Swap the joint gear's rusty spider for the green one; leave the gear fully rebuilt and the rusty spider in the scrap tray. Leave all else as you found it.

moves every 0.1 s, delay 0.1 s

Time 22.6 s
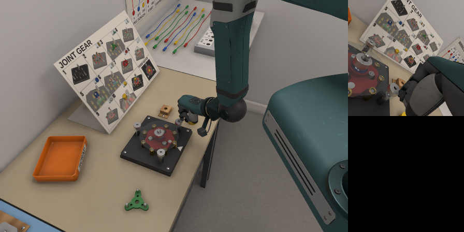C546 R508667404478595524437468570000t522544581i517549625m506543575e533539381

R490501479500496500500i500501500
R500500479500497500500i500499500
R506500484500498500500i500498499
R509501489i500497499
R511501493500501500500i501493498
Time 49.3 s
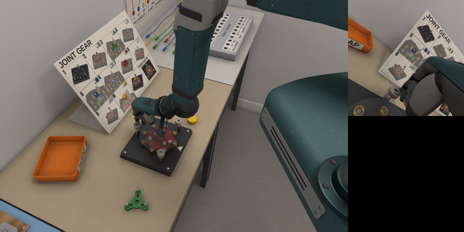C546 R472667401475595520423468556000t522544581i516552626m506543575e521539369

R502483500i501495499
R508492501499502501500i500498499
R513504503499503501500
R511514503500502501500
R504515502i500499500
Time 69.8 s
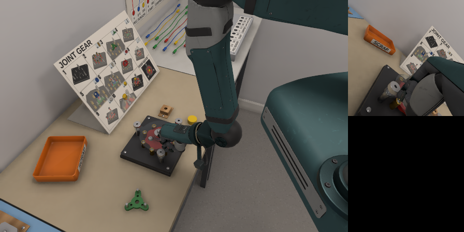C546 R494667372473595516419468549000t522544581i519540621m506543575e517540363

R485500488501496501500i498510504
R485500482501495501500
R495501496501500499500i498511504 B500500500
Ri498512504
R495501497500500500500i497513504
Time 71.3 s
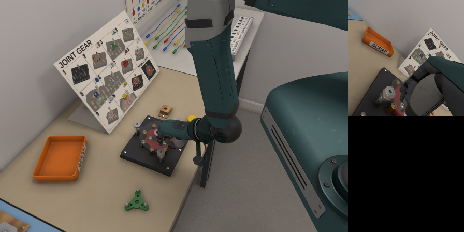C546 R494664373473595517419468549000t522544581i516557627m506543574e517536362

R500512500i501493498
R500507499
hold
R500500500
hold
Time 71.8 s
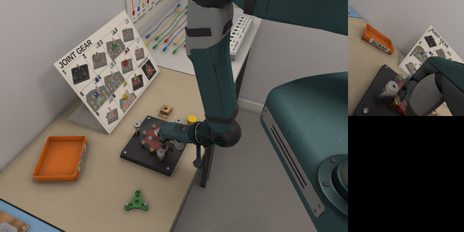C546 R494667373472594517420467550000t522544581i517547624m506543574e517541363

R498500499
R495499496500498500500
R491499493500497500500
R490499490500497500500
R491499486500496500500
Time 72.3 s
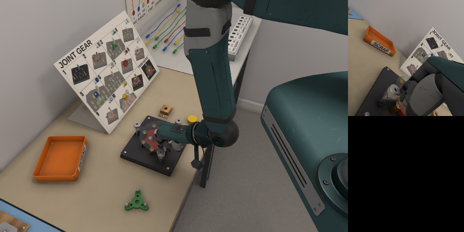C546 R491667372472594516419467548000t522544581i517551625m506543575e517540362

R496500481500496500500
R502500481500496500500
R507500483500497499500
R510500487500498499500i501493498
R512500492i501493498
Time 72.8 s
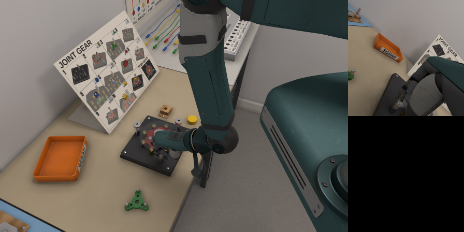C546 R490667364471595515415467542000t522544581i517549625m506543574e514540357

R512500498500501500500i500498499
R510500506499503500500i500501500
R508500513500505500500
R506500517500505500500
R503500518500504500500i500500501
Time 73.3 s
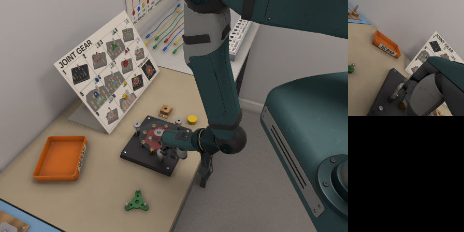C546 R496667366472595515417468546000t522544581i518546623m506543574e515541359

R496499516500503500500
R490499512i499502501
R487499506i499504502
R485499501501498501500i498509503
R484499495501497501500i498512504
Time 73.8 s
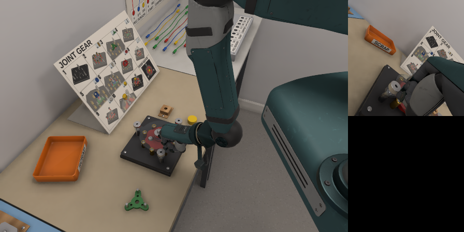C546 R494667372473595516419469549000t521543581i519538621m506543575e517540362

R482499489500496501500i497515505
R482499483500496501500i497517506
R484499485501496502500i496520507
R495500490i496521507
R508501494499499500500i498510503
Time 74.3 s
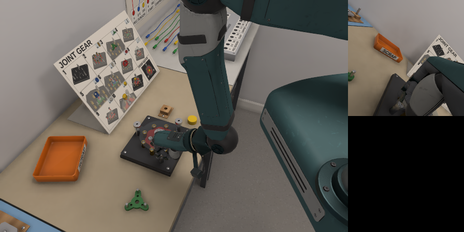C546 R489667364471594515416467542000t521543581i517548625m506543575e514540357

R513499495i500501500
R511499497500501500500i501497499
R510500506500503500500i500497499
R509500514500504500500i500496499
R506500518500504500500i500498500
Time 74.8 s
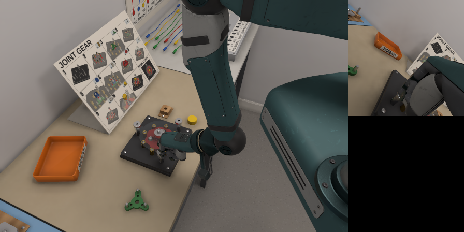C546 R495667364471595515417468545000t522544581i517548624m506543574e514541358

R501500517500504500500i500498500
R495500516500503500500i500502501
R490500513
R488500507i499508503
R486500500501498501500i498509503
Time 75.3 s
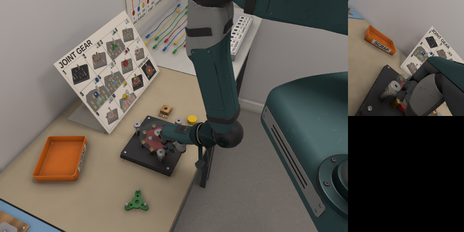C546 R495667372473595516419468549000t522544581i519539621m506543575e517540362

R484500494501497501500
R483500489500496501500i497514506
R485500485500496501500i496520509
R493502486500496500500i495526511
R500502490i496520507
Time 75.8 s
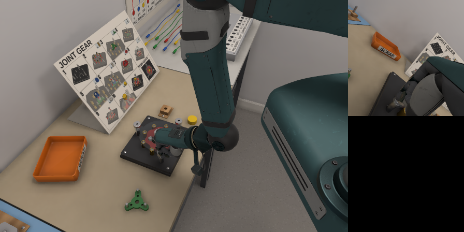C546 R490666365471595515416468544000t521543581i519538621m506543575e515539358

R506502493500498501500i497516504
R511501494i498511502
R512500498500501500500
R511500506500503500500i500502500
R509500514500504500500i500497499
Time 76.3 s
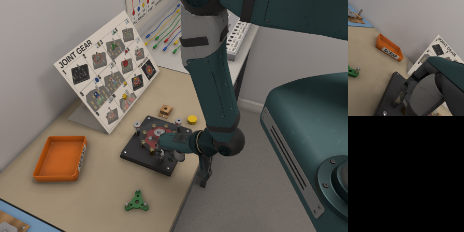C546 R493667363471595515416467543000t522544581i516562628m506543575e514541357

R509500521500506500500i499495499
R508500525500506500500i498490498
R505502524499505499500i497487497
R496503516i501480495
R488503506500500499500i501488496
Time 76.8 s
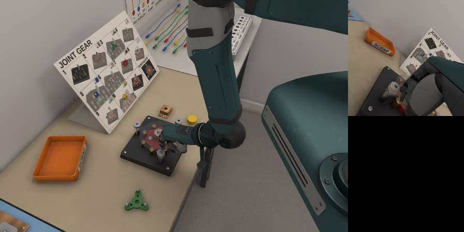C546 R495666371471594516419467549000t522544581i516555626m506543574e517540362

R488500499501498500500i501491497
R490500492500497500500i501493497
R492501487500496499500i501491497
R496501482500496499500i502489496
R502502481500496499500i502487495
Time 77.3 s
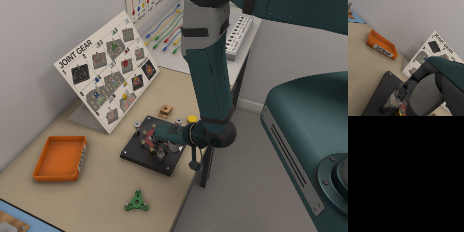C546 R489666369471594516417467545000t522544581i516552626m506543574e515539360

R507502483499497500500i502486494
R511502487i502487494
R513502492
R511500498500500500500i499504502
R510500506500502500500i498508505
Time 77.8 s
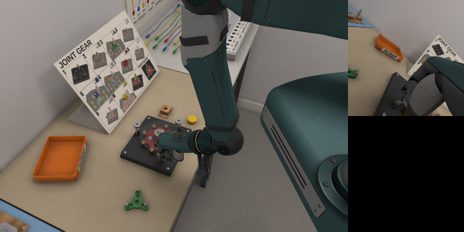C546 R493667363471595514416467543000t522544581i519538620m506543574e514541357

R508500513500504500500i498508504
R506500517500505500500i499504502
R502499518500504500500
R496499516500503500500i500503501
R493500513500502500500
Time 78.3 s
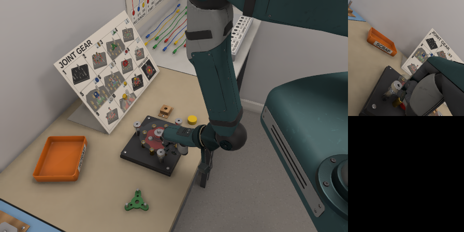C546 R496666370472595516419467548000t522544581i518544623m506543574e516541362

R497500510500502500500i499507502
R502500508500502500500
hold
Ri500498500
R501500500
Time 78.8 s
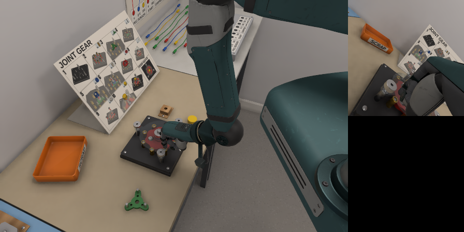C546 R496666373472595517420468551000t522544581i517550625m506543575e518540364

hold
R498500499i499500500
R491501496500498500500i500501500
R486502492500496500500
R487502489500496500500
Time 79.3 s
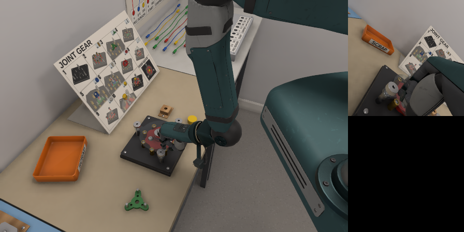C546 R493667373472595517419467549000t522544581i517547624m506543575e517540363

R490501486500496500500i501496499
R496500483500496500500i501494499
R502500482500496500500i501491497
R507500483500497500500
R510501486500498499500
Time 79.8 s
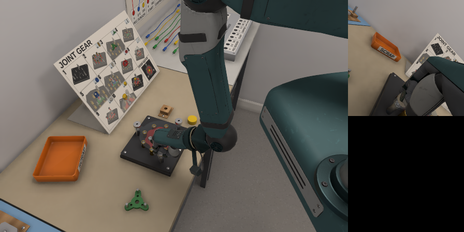C546 R489667366470594515416467543000t522544581i516554626m506543574e514540358

R514500491i501492498
R512500498500501500500
R510501506500503500500i500501501
R508500513500504500500i499504502
R506500517500505500500
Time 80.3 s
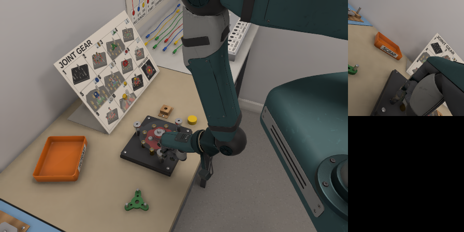C546 R495667364471595515416467544000t522544581i518545624m506543574e514541358

R503500518500505500500
R496500516i500501500
R490499512
R488499506
R487499500500499500500i499506503
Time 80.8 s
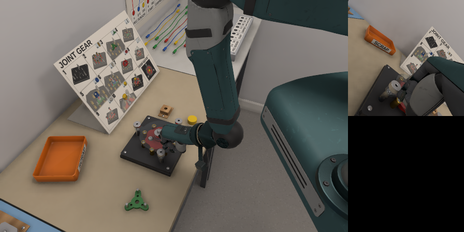C546 R495667372472595517419468549000t522544581i519540621m506543574e517540363

R486499493500497500500
R485499487500496501500i498510504
R486499480500495501500i498509503
R495501496501500499500i498513504 B500500500
R496500496i498513504
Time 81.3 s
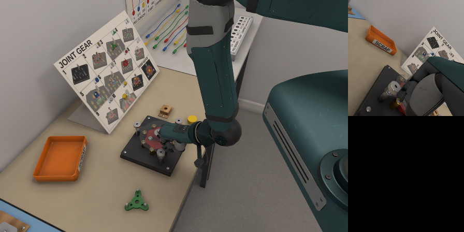C546 R494667372473595516418469547000t521543581i518542622m506543575e516540362

Ri498513504
Ri498512504
Ri498510503
Ri498512503
R494499499500500501500i498510503
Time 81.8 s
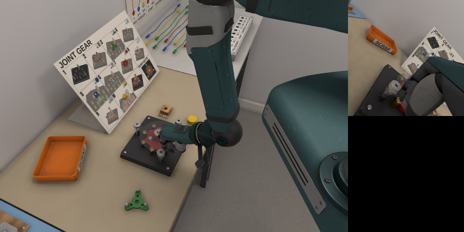C546 R495667371474595516417469547000t522544581i518545623m506543575e517539362

R496496501500501501500
R496490501i498512504
R496486501
R499493502500501501500
R502502505500502502500i501494499
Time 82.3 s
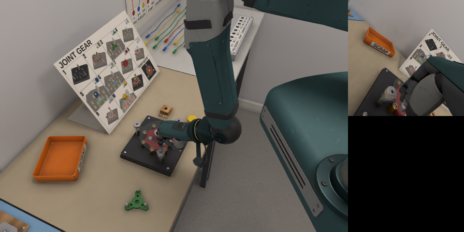C546 R493663372473595517418468548000t522544581i516556627m506543575e517536362

R502509505500502502500i501492498
R500512502i501493498
R500509500
hold
R500500499
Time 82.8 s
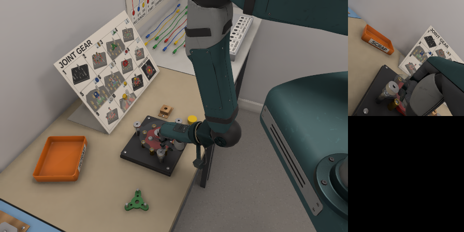C546 R494667373472594517420467550000t522544581i517548625m506543574e517541363

hold
R499500499
R496499497500499499500
R492498494500497499500i500499500
R490499491500496499500
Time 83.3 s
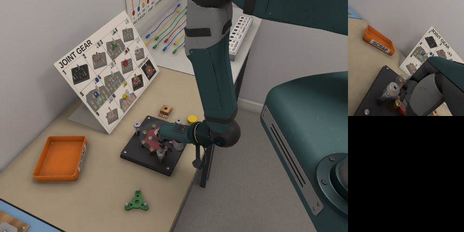C546 R493667373472595516419467549000t522544581i517549625m506543574e517540363

R490499487500496500500
R495500482500496500500
R501500480500496500500
R506500482500497500500
R510500486499498500500i501492498
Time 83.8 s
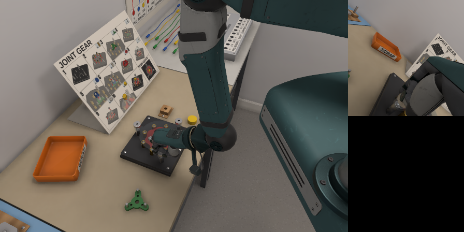C546 R489667366471594515416467543000t522544581i516554626m506543574e514540358

R512500491i501491497
R512500497500500500500i501496499
R511500505500502500500i500501500
R509500512500504500500
R506500516500505500500
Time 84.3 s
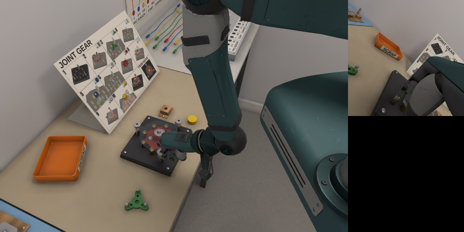C546 R495667364471595515416467544000t522544581i518545624m506543574e514541358

R503500518500505500500
R497500516i500502501
R491500513i500502501
R488500507
R486500501500499500500i499505502
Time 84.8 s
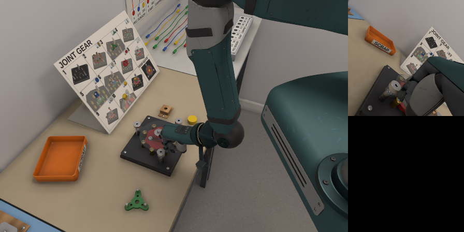C546 R495667371472595516419468549000t521543581i519540622m506543575e517540363

R485500495500497500500
R483500489500496501500i498511504
R483500483500496501500i497513505
R487501484501496501500i496518508
R496502490501497501500i496518507
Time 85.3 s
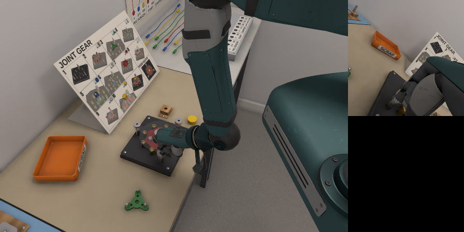C546 R491666365472595514416468544000t521542581i519538621m506543575e515539359

R506501493i498512504
R512499493i499503501
R512499495500501500500i500499500
R511500504500503500500i501496499
R508500513500504500500i501496499
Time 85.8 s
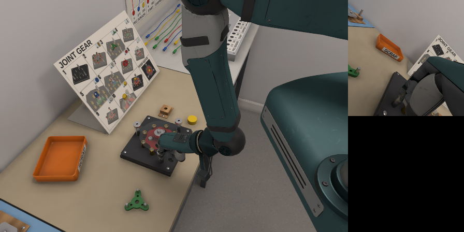C546 R494666363471595514416468543000t522544581i517552626m506543574e514541357

R506500517500504500500
R503500518500505500500
R497500516
R491500513i499504501
R488500508
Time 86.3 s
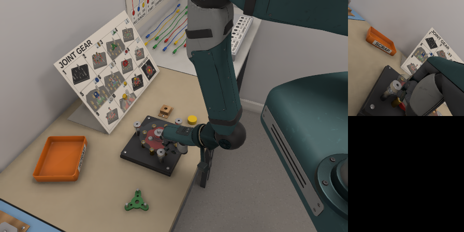C546 R496666370472595516419468549000t522544581i518542623m506543575e517540362

R486500502500499500500i498508503
R486500494500497500500i498508503
R486500487500496500500i498509503
R487500481500495501500
R496501478500496500500i499500500
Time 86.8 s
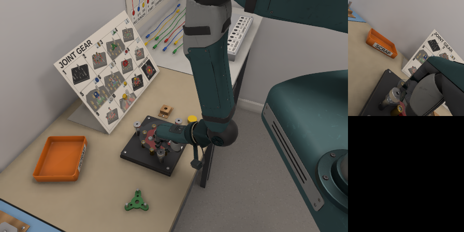C546 R490666370472595515417468545000t522544581i516556627m506543575e516539361

R506500483500497500500i500498499
R510499489500498500500i500498499
R510500492i500497499
R511500496500501500500i501494499
R511500505500503500500i501495499
